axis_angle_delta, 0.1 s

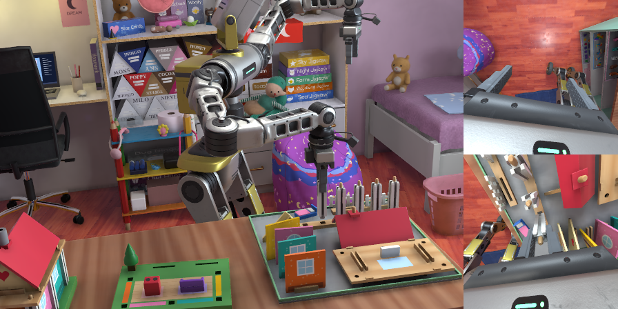R 411 -262 935, 0 0 -100, 42 -91 0, 22. L 363 420 1151, 0 0 -100, 0 -100 0, 110. Base. Camera 751 -1679 1608, -37 86 -36, 93 37 -6

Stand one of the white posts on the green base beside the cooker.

right position: -1.4 -2.2 3.0; rotation: -0.06 1.00 -0.04 0.1; gripper: 0.0
left position: 0.0 0.0 0.0
base: 0.0 0.0 0.0
